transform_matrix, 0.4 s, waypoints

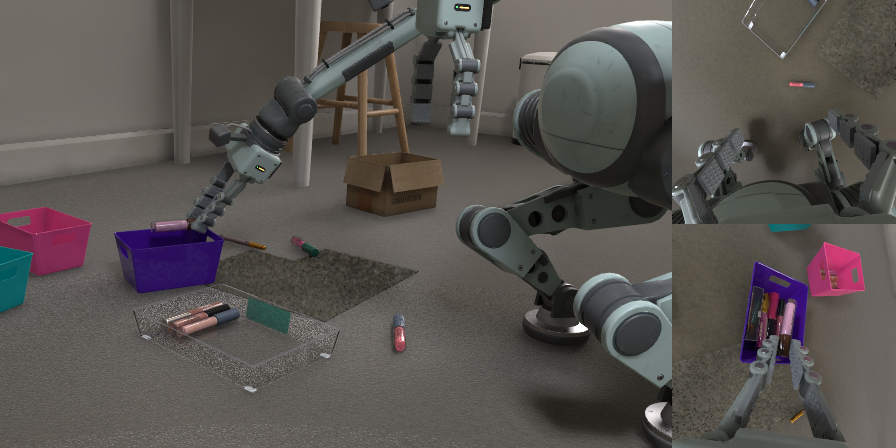R 665 -411 104, 56 -22 -80, 23 -89 40, 18. L 400 -79 296, 0 0 -100, 0 -100 0, 116. Camera 693 707 391, -21 -94 -25, -98 21 5
right matrix: 0.794 0.229 0.564 0.665 0.408 -0.887 -0.215 -0.411 0.451 0.401 -0.797 0.104; gripper: 0.018
left matrix: 1.000 0.001 0.000 0.400 0.001 -1.000 0.001 -0.079 0.000 -0.001 -1.000 0.296; gripper: 0.116

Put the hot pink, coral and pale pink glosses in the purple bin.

right matrix: 0.793 0.229 0.564 0.664 0.408 -0.887 -0.214 -0.410 0.452 0.401 -0.797 0.084; gripper: 0.033
left matrix: 1.000 0.001 0.000 0.400 0.001 -1.000 0.000 -0.079 0.000 0.000 -1.000 0.296
